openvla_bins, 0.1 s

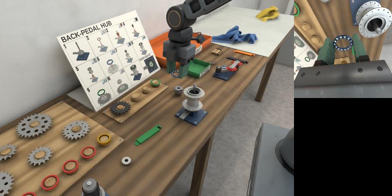R 106 -94 782, 1 81 59, 73 40 -55, 40. Camera 548, -2 -81 -59

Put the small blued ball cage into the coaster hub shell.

139 134 120 128 128 128 99
